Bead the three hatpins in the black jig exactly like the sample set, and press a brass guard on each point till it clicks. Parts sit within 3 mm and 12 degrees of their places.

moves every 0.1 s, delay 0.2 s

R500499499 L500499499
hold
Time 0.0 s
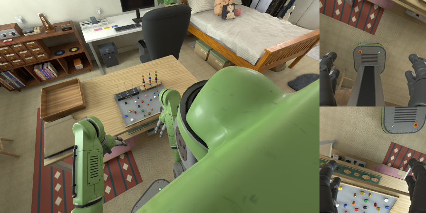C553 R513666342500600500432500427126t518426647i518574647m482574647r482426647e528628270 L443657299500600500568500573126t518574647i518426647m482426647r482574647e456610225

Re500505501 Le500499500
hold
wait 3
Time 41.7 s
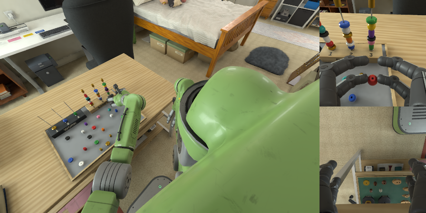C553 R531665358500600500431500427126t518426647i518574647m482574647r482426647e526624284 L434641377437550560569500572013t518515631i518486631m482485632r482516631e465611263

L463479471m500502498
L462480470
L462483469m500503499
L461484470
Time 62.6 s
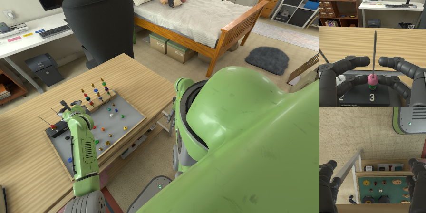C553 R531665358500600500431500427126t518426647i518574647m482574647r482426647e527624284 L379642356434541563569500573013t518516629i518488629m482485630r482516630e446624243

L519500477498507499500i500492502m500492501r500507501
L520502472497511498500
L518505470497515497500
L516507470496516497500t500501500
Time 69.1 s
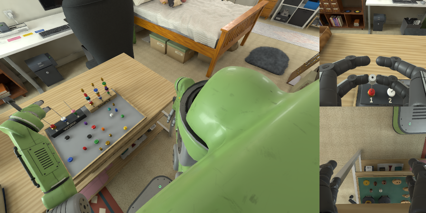C553 R531664358500600500431500427126t518426647i518574647m482574647r482426647e527623284 L358617335437550559569500573008t518512630i518488630m482487631r482513631e436622240

L501532499502500502500r500492497
L500535499
L500533499
L501527499r500492496
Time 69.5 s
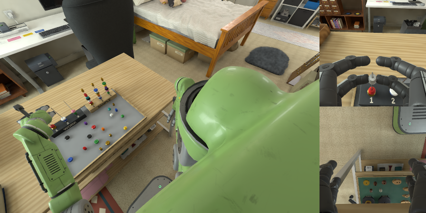C553 R531664358500600500431500427126t518426647i518574647m482574647r482426647e527623284 L358628334435546561569500573008t518512630i518488630m482487631r482513631e439627236

L501517499
L500508498
hold
L501500499
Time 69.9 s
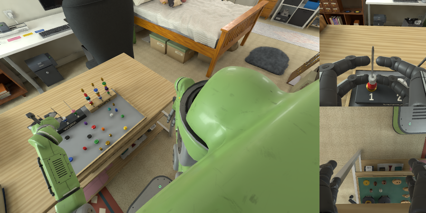C553 R531664358500600500431500427126t518426647i518574647m482574647r482426647e527623284 L358638334435546561569500573008t518512630i518488630m482487631r482513631e440629234

Lm500508495r500492495
L500499499
hold
hold
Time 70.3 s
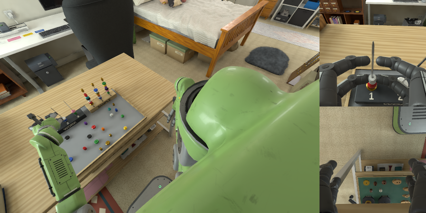C553 R531664358500600500431500427126t518426647i518574647m482574647r482426647e527623284 L358639334435546561569500573008t518512630i518488630m482487631r482513631e440629234

L500498499r500491496
hold
hold
L501499498t500501500i500499500r500492496
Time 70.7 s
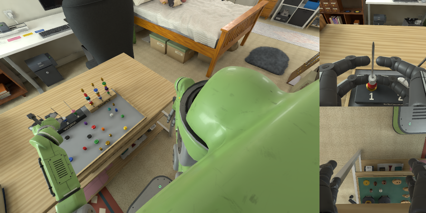C553 R531664358500600500431500427126t518426647i518574647m482574647r482426647e527623284 L358639334435546561569500573008t518512630i518488630m482487630r482513630e440629234

L503499497t500506500i500493500m500501496r500498496
L505499494t500510500i500490500m500496497r500503497
L513499487t500508500m500495497r500505497
L522499482m500494499r500507499
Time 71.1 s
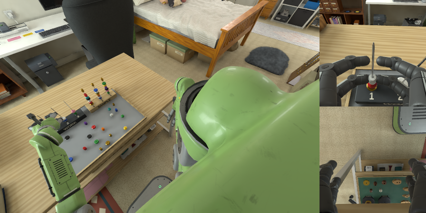C553 R531664358500600500431500427126t518426647i518574647m482574647r482426647e527623284 L358639334435546561569500573012t518514631i518486630m482487630r482513631e440629233

L534500486500501500500m500494502r500507502
L544501492499502500500m500495503r500505503
L551502499499502499500
L553503503499502499500
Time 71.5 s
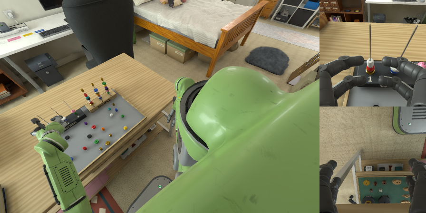C553 R531664358500600500431500427126t518426647i518574647m482574647r482426647e527623284 L368639328436546561569500572028t518522630i518478630m482481628r482519628e446632227

L553504506499502499500
L554505508499503499500
L554507509499503498500
L551508510499503498500
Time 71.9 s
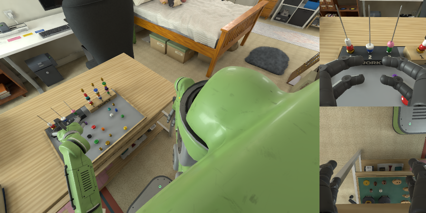C553 R531664358500600500431500427126t518426647i518574647m482574647r482426647e527623284 L391640329438548562571501570028t518522631i518478630m482478630r482522630e453634221

L546512509
L539514508
L525512505500501499500
L512510502
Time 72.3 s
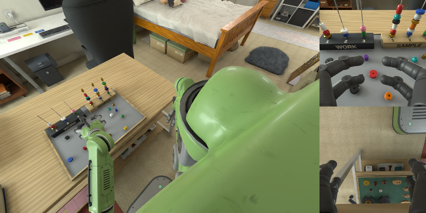C553 R531664358500600500431500427126t518426647i518574647m482574647r482426647e527623285 L413644334441550564574501568028t518522631i518478630m482478630r482522630e458635220

L504506500500501500500
hold
hold
hold
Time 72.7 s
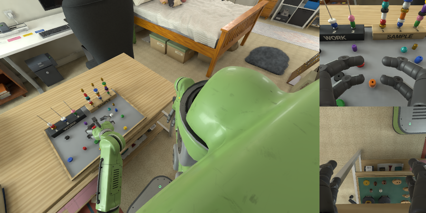C553 R531664358500600500431500427126t518426647i518574647m482574647r482426647e527623284 L420649335442550564574500567028t518522631i518478630m482478630r482522630e459635220

L500507499t500493500i500505500m500505500r500495500
L500514499i500510500m500510500
L500514498i500505500m500505500r500495500
L500510498t500497500i500505500m500505500r500495500
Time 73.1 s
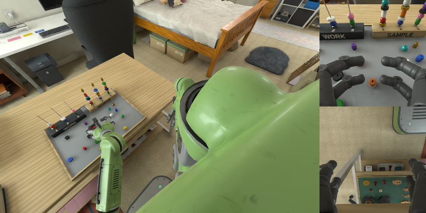C553 R531664358500600500431500427126t518426647i518574647m482574647r482426647e527623285 L420651335442550564574501567023t518519631i518480631m482480630r482520631e459635220

Li500503500m500503500r500495500
L501501499t500498500
Lt500502499i500501499m500501499r500499499
Lt500500499i500503498m500504498r500497498
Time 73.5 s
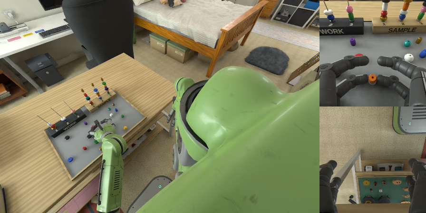C553 R531664358500600500431500427126t518426647i518574647m482574647r482426647e527623285 L420655335442550564574500567012t518514631i518486631m482486631r482514631e459636219

Lt500500499r500497498
Lt500498499i500504499m500505498r500495498
hold
hold
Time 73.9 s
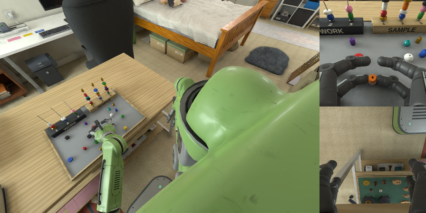C553 R531664358500600500431500427126t518426647i518574647m482574647r482426647e527623285 L421655335442550564574500567009t518514630i518489629m482486630r482514630e459636219

L500495499
L499489499
L497476498
L494463498500499500500
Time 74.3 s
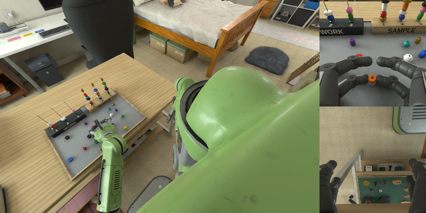C553 R531664358500600500431500427126t518426647i518574647m482574647r482426647e527623285 L420654335442550564574501567006t518513629i518491629m482487630r482513630e459636219

L485457497500498500500
L476454497500498500500
L469457497500498500500
L463460497500498500500
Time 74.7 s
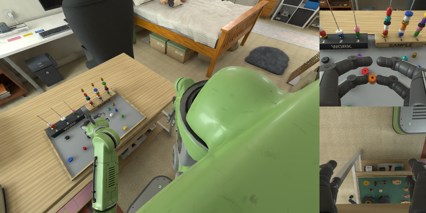C553 R531664358500600500431500427126t518426647i518574647m482574647r482426647e527623285 L415638335441550563573501568006t518513629i518491629m482487630r482513630e458634222

L459466497500497500500
L456469499
L454474502500498500500
L453477504500497500500
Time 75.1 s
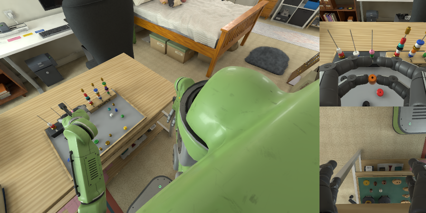C553 R531664358500600500431500427126t518426647i518574647m482574647r482426647e527623285 L399622334439551561571501570006t518513629i518491629m482487630r482513630e454629230

L456484508
L461490510
L473495509501499500500
L485499507
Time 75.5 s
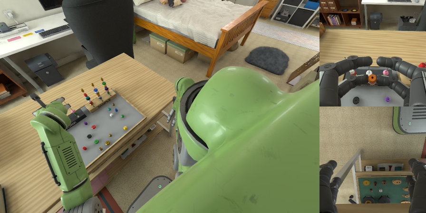C553 R531664358500600500431500427126t518426647i518574647m482574647r482426647e527623284 L379614338438551559569501572006t518513629i518491629m482487630r482513630e445623239

L495500503
hold
L501500499
hold
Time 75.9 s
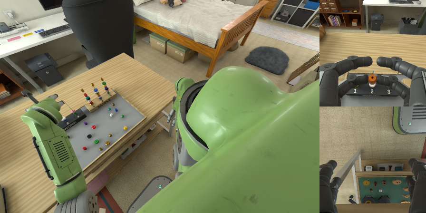C553 R531664358500600500431500427126t518426647i518574647m482574647r482426647e527623284 L373613340437551559569500573006t518513629i518491629m482486630r482513630e441620243

hold
hold
hold
L501500499
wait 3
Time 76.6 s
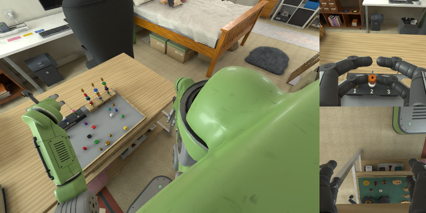C553 R531664358500600500431500427126t518426647i518574647m482574647r482426647e527623284 L373613341437551559569500573006t518513629i518491629m482486630r482513630e441620243

L495500503
L491500507
L490500508
L491500507
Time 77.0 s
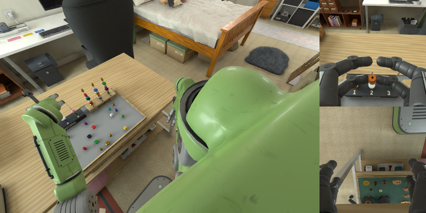C553 R531664358500600500431500427126t518426647i518574647m482574647r482426647e527623284 L371614342437551559569500573006t518513629i518491629m482486630r482513630e440620244

L494501504
L498503501
L499502500
L500503499
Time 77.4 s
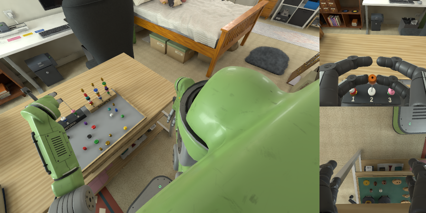C553 R531664358500600500431500427126t518426647i518574647m482574647r482426647e527623284 L368615345437551559569500573006t518513629i518491629m482486630r482513630e438618246

L500503498
L500505498500500501500
L501510499502500502500
L501518499503500503500
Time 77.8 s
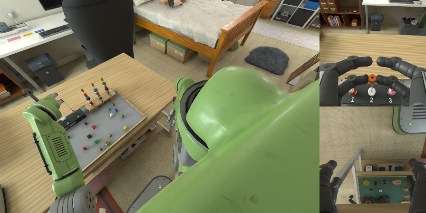C553 R531664358500600500431500427126t518426647i518574647m482574647r482426647e527623284 L368616345437550559569500573006t518513629i518491629m482487630r482513630e438619246

L501527498503500503500
L501534498
L500534498
L500531498
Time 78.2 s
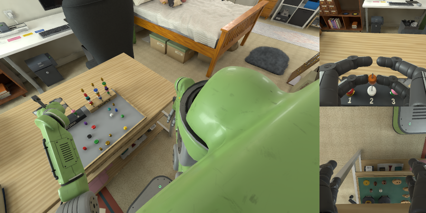C553 R531664358500600500431500427126t518426647i518574647m482574647r482426647e527623284 L368626345435546561568500573006t518513629i518491629m482487630r482513630e440623243

L500522499
L501514499
L501505499
L500501498
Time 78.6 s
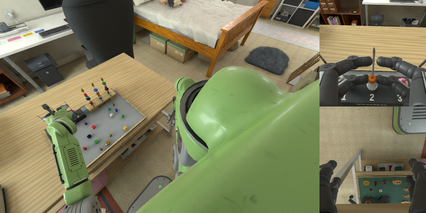C553 R531664358500600500431500427126t518426647i518574647m482574647r482426647e527623284 L368638345435546561569500573006t518513629i518491629m482486630r482513630e442627240

hold
L500499499
hold
hold
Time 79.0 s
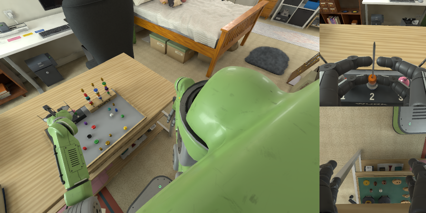C553 R531664358500600500431500427126t518426647i518574647m482574647r482426647e527623284 L368639345435546561569500573006t518513629i518491629m482486630r482513630e442627239

hold
L502499497t500501501i500498501m500503499r500498499
L505499494t500506501i500491501m500496499r500504500
L511499488t500511501i500485502m500490500r500511500
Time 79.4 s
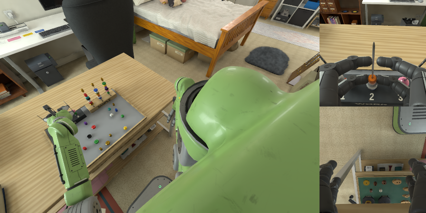C553 R531664358500600500431500427126t518426647i518574647m482574647r482426647e527623284 L368639345435546561569500573006t518513629i518491629m482486630r482513630e442627239

L516500481501500501500t500511501i500485501m500488500r500512500
L515504470502500502500
L511510462502500502500
L504516463502499502500
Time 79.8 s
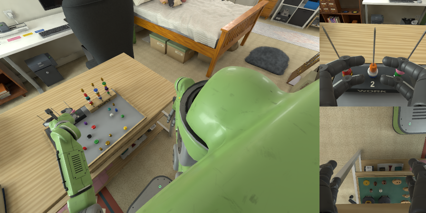C553 R531664358500600500431500427126t518426647i518574647m482574647r482426647e527623284 L374639339435545561569500573031t518524630i518477630m482477630r482523630e445630234

L499519468502499502500
L498517480
L499514491
L500507497
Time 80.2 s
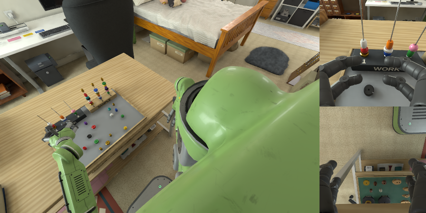C553 R531664358500600500431500427126t518426647i518574647m482574647r482426647e527623285 L375646324434542562568500573035t518526631i518474630m482474630r482526630e451635220

hold
hold
L500508499t500496500i500503500m500503500r500498500
L500516498t500490500i500508500m500508500r500492500
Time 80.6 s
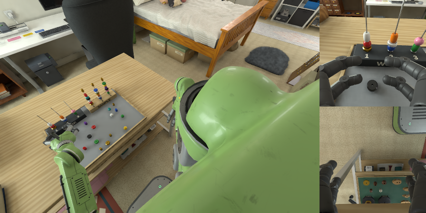C553 R531664358500600500431500427126t518426647i518574647m482574647r482426647e527623284 L375649323433541562568500573035t518526631i518474630m482474630r482526630e452636217

L500516498t500491500i500509500m500509500r500491500
L501512499t500499499i500502499m500502499r500497499
L501506499t500503500i500501500m500501500r500499500
Lt500501500i500504500m500504500r500496500
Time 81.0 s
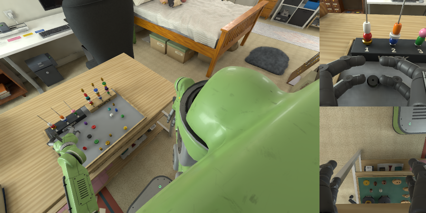C553 R531664358500600500431500427126t518426647i518574647m482574647r482426647e527623285 L375655323433541562568500573020t518517631i518481630m482481630r482519630e453637217

L500500499t500497501i500504501m500504501r500496501
Lt500495500i500505500m500505500
Lt500498500i500501500m500501500r500499500
Lt500499499i500502498m500504498r500496498
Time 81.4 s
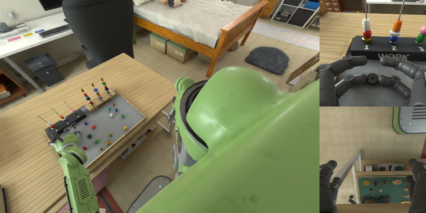C553 R531664358500600500431500427126t518426647i518574647m482574647r482426647e527623285 L375656323433541562568500573018t518518631i518484631m482482631r482518631e453637217

Li500503498m500505497
Lt500500499
Lr500496498
L500498499
L500493499
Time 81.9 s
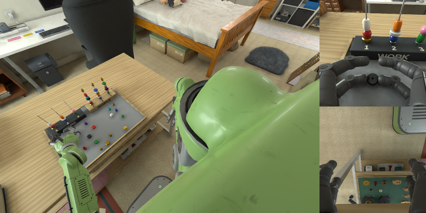C553 R531664358500600500431500427126t518426647i518574647m482574647r482426647e527623285 L375656323433541562568500573013t518516630i518487629m482483630r482517630e453637217

L501482500
L502471501
L504460506
L507453513
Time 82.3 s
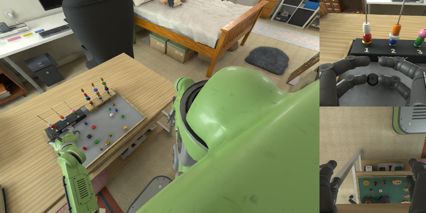C553 R531664358500600500431500427126t518426647i518574647m482574647r482426647e527623284 L375652323433542562568500573012t518516630i518488629m482483630r482517630e453636217

L510452520
L512455525
L513458529
L513462532500501500500
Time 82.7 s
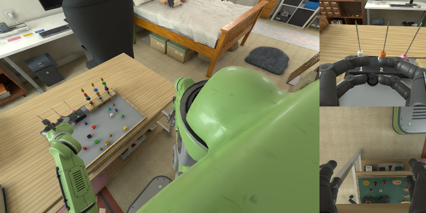C553 R531664358500600500431500427126t518426647i518574647m482574647r482426647e527623285 L378634329433541562568500573012t518516630i518488629m482483630r482517630e450633224

L511469533
L509476532
L504486524
L499495514
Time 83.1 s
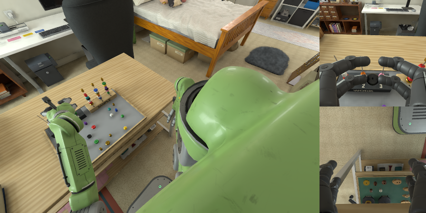C553 R531664358500600500431500427126t518426647i518574647m482574647r482426647e527623284 L383617343434541562569500573012t518516630i518488629m482483630r482517630e447625239

L498499505
hold
hold
hold
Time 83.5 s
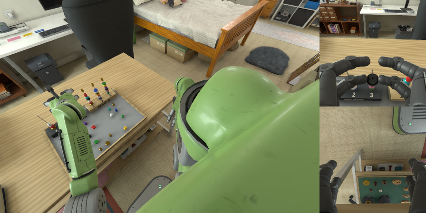C553 R531664358500600500431500427126t518426647i518574647m482574647r482426647e527623284 L384614351434542562569500573012t518516630i518488629m482483630r482517630e446621245

L495499503
L490500507
L489500508
L490500507
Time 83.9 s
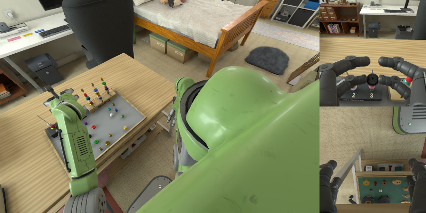C553 R531664358500600500431500427126t518426647i518574647m482574647r482426647e527623284 L383614352434541562569500573012t518516630i518488629m482483630r482517630e446621246

L494501504
L498502501
L499502499
L500502499
